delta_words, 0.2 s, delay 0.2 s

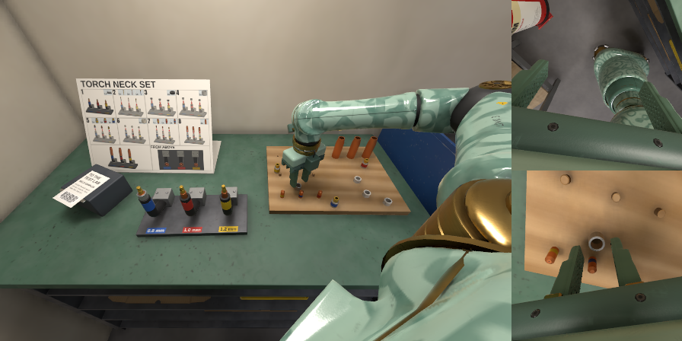R 130 455 431, 2 100 0, 86 -1 50, 34. L -409 214 -47, 0 100 0, 77 0 64, 110. Base. Head -40 44. Camera 512, 0 69 72, 100 0 0

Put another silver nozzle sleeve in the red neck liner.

R left 1 down 3 L right 0 B500500500
